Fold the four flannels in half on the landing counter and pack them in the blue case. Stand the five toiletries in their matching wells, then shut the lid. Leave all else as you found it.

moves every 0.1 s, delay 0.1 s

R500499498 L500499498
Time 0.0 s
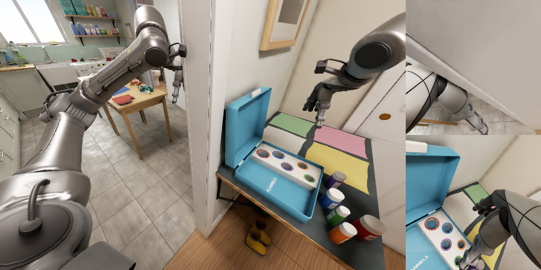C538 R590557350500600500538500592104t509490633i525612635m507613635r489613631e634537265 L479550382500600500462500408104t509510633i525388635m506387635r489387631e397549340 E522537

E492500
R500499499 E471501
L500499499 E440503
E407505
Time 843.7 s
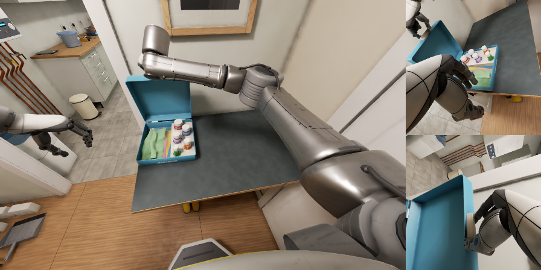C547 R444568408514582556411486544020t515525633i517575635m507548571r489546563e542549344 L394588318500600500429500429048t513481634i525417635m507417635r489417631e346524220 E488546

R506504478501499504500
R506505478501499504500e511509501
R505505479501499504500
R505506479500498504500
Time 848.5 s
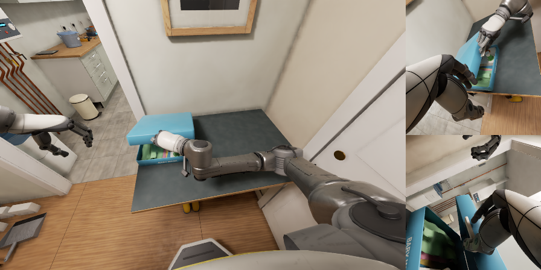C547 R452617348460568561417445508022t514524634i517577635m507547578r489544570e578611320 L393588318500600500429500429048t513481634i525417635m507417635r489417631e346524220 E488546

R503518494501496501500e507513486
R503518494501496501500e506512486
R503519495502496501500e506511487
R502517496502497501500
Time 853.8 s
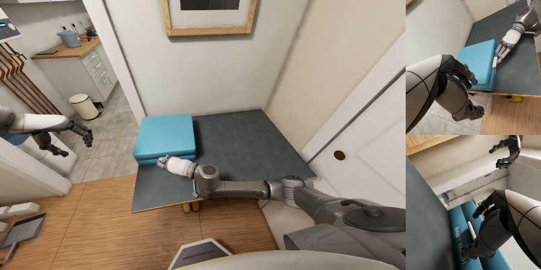C547 R457642335453565559418443498045t512509634i517594635m507547580r489544571e587628297 L393588318500600500429500429048t513481634i525417635m507417635r489417631e346524220 E488546

R506478496494498490500t498490500i499510501
R505477498494497489500t499490500i500510500
R505475498494497489500t499492500i500507499
R505473498494498488500
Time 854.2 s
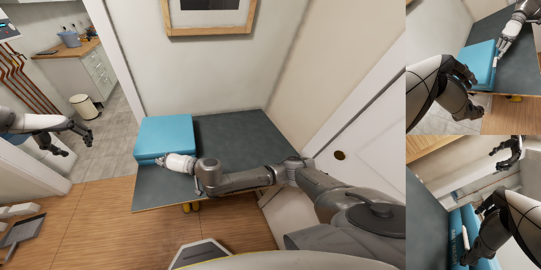C547 R459633332460575553412453499067t509495634i516608635m507547580r489544571e588614313 L393588318500600500429500429048t513481634i525417635m507417635r489417631e346524220 E488546

R504473499494498488500e489445541
R503473500494497488500
R503474501494497488500
R503475502493498489500
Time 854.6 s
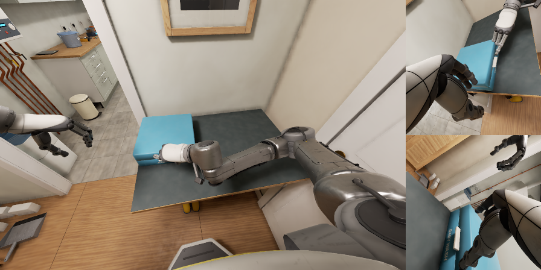C547 R461623332473585545405470499072t509490633i516610635m507547580r489544571e584591330 L393588318500600500429500429048t513481634i525417635m507417635r489417631e346524220 E488546

R503475503493498489500
R503475503494498489500
R502476504494498489500
R502478505494498490500
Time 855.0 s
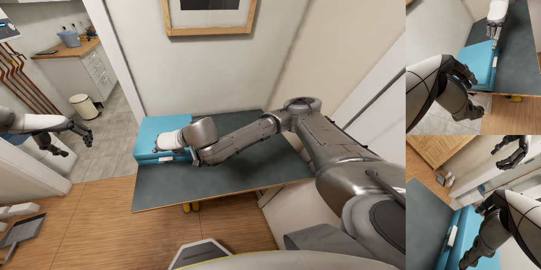C547 R463612333486592536401486498072t509490633i516610635m507547580r489544571e579568339 L393588318500600500429500429048t513481634i525417635m507417635r489417631e346524220 E488546

R502481505495498491500
R502485504496499493500
R501489502498499496500
R501494501499500498500
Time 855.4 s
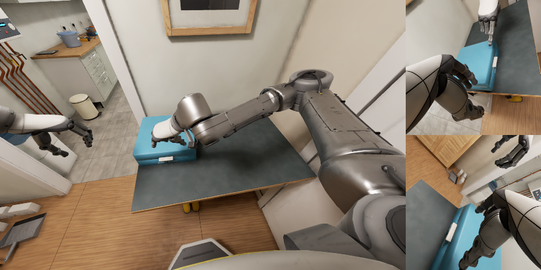C547 R464605335498596529400500496072t509490633i516610635m507547580r489544571e576549342 L393588318500600500429500429048t513481634i525417635m507417635r489417631e346524220 E488546

hold
R502500499500500500500
hold
hold
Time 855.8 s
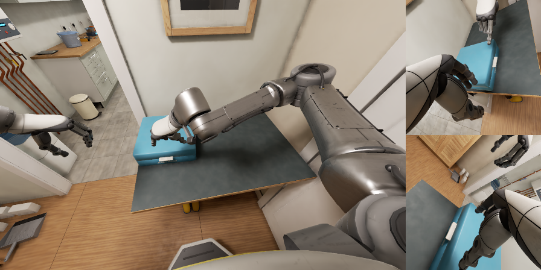C547 R464603335500596528400501496072t509490633i516610635m507547580r489544571e575547342 L393588318500600500429500429048t513481634i525417635m507417635r489417631e346524220 E488546

R501499499
hold
hold
hold
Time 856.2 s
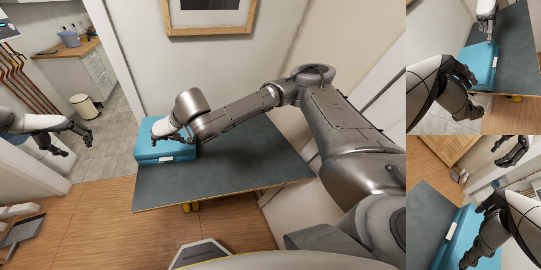C547 R464603335500596528400501496072t509490633i516610635m507547580r489544571e575547342 L393588318500600500429500429048t513481634i525417635m507417635r489417631e346524220 E488546

hold
hold
hold
hold
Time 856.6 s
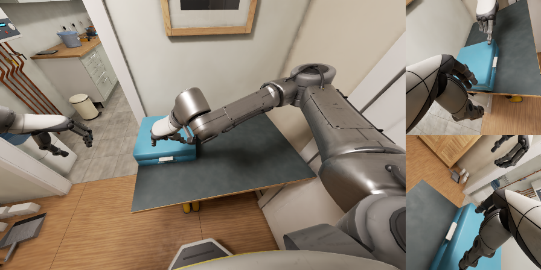C547 R464603335500596528400501496072t509490633i516610635m507547580r489544571e575547342 L393588318500600500429500429048t513481634i525417635m507417635r489417631e346524220 E488546

done
